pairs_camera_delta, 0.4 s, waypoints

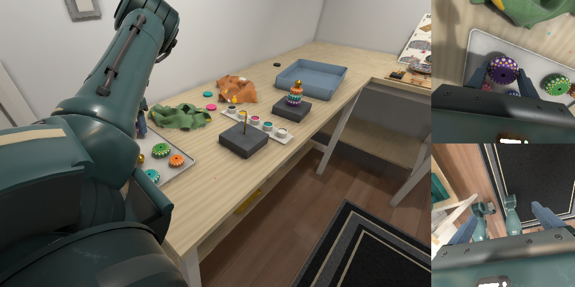R 305 239 228, 0 78 63, 68 46 -57, 110. L -272 -58 723, 0 78 63, 81 37 -46, 57. Base. Head 47 39. Camera 450, 0 -78 -63

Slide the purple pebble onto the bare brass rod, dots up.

R: position x=+0 y=+0 z=+0 | L: position x=+31 y=-86 z=-75 rotation rx=-0.1 ry=+9.4 rz=+8.2 grip=-10 | base forward=+0 left=+0 turn_left=+0.0 | head pan=-0.1 tilt=+0.0
